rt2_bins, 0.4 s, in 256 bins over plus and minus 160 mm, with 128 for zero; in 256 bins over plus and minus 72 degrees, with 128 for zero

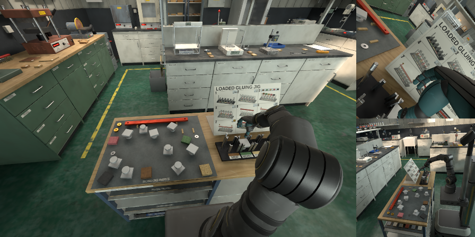R 443 -223 142, 1 -1 -100, 100 2 1, 56, tips 13 5 104, 18 73 105, 3 73 105. Base. Camera 23 150 630, 74 -8 -67, -10 -99 0

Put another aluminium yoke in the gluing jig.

0 159 197 141 129 128 132 78 128 128 128 128 128 128 128 128 128 128 128 128
